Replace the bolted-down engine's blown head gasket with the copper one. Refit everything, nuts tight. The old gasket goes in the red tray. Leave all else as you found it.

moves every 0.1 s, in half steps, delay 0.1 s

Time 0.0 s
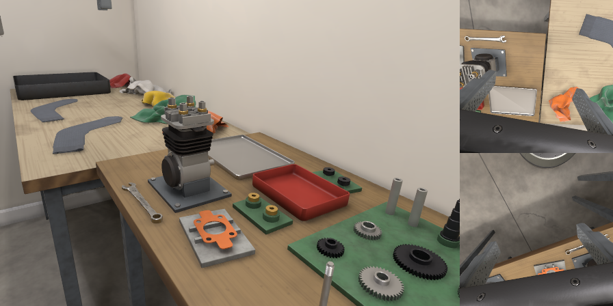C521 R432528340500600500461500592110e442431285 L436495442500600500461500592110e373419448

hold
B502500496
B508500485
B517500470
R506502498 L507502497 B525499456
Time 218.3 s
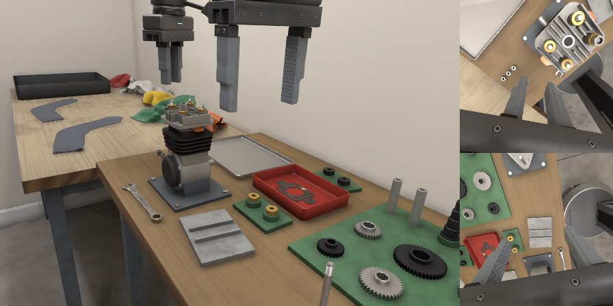C521 R512522341500600500416500446076e509436282 L473531426500600500465500406026e433435466

L479508554500390500500e473520548
L481516552500392500500e476524545
L482526549501392502500e480530541
L485536541501390502500e487538536
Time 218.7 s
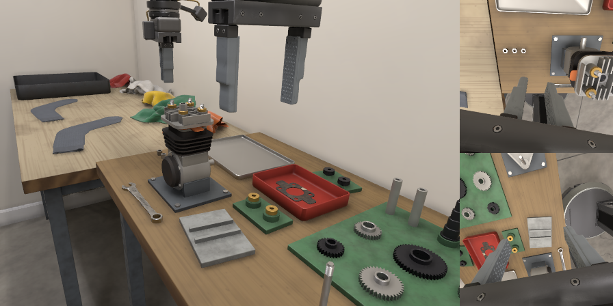C521 R512522341500600500416500446076e509436282 L469532438500600499543499410026e426439477

L489546531500390500500e495544528
L491554521500390500500
L495556513500390500500
L498558505500390500500
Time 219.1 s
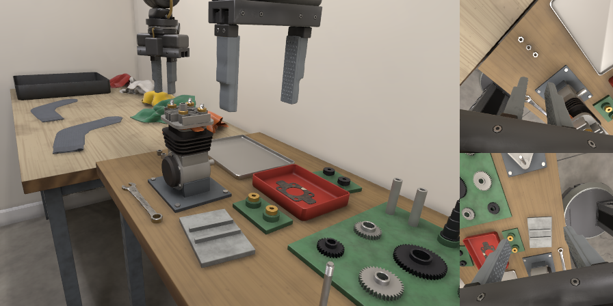C521 R512522341500600500416500446076e509436282 L466542445500600499595500469026e425448483

L500558500500396500500
L499564498501414502500e515552500
L500570500500438500500e516550496
L500586500502466499500
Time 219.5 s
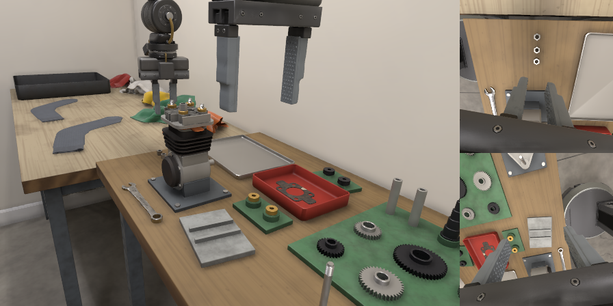C521 R512522341500600500416500446076e509436282 L466555446500600500591500541026e427461485

L498598501
L498588501
L500564500
L499536498
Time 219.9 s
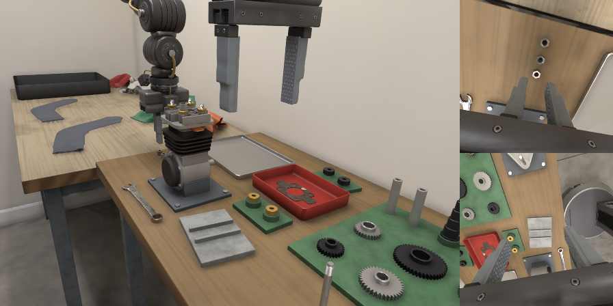C521 R512522341500600500416500446076e509436282 L466573446500600500584500555026e430474484

hold
hold
hold
hold
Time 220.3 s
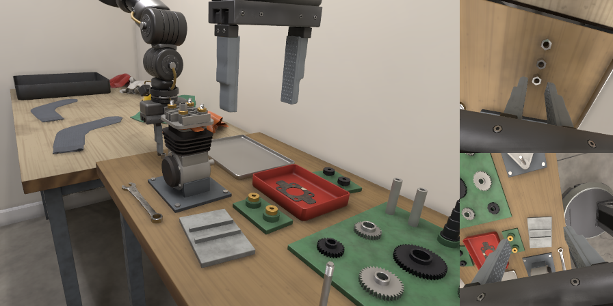C521 R512522341500600500416500446076e509436282 L466578445500600500584500554026e430478484

hold
L501516502
L502532499498500501500
L502534499
L500526500
